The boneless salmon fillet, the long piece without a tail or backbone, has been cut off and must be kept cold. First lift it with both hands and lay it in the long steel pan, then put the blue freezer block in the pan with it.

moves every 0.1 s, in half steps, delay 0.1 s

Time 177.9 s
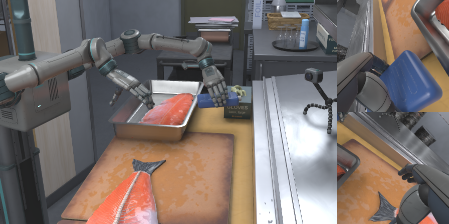C522 R464625586505600499596495472093t515473614i521620608m504621612r488622609l471616587e372593535 L540640653532595501491502600089t516508622i521403621m504405623r487403620l472410603e451600722

L443482578501508498500
L438496583501508498500
L438502582500506500500
L438502583500506500500
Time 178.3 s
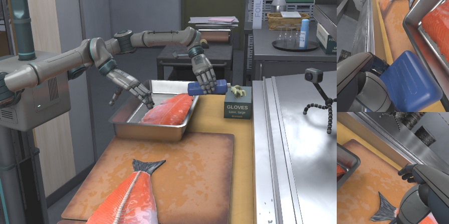C522 R463625586505600498596495472093t515473614i521620608m504621612r488622609l471616587e372593535 L528637670535594500496502600089t515508622i521403621m504405623r488403619l472410603e439607739

L438502582502508500500
L436502582502508500500
L438500582502508501500
L438502583502508501500
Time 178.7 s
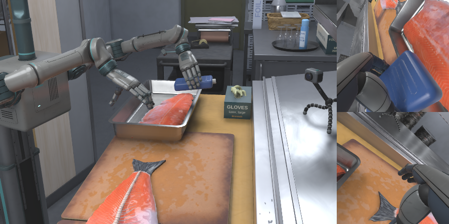C522 R463625586505600499596495472093t515473614i521620608m504621612r488622609l471616587e372593535 L515638688536593498501501600089t515508622i521403621m504405623r488403619l472410603e427621749

L438502582500508500500t500465501r500503501
L436502582500508500500
L438500582502506501500
L438500582502506501500
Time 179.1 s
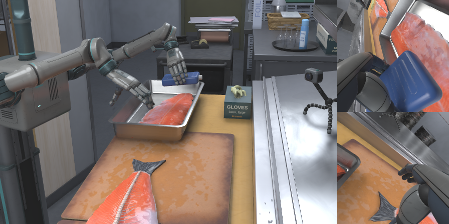C522 R463625586505600499596495472093t515473614i521620608m504621612r488622609l471616587e372593535 L502639707536593497507501600089t515508622i521403621m504405623r488403620l472410603e415633752

L444500574502508500500
L451500568
L460500553500506502500
L467500541
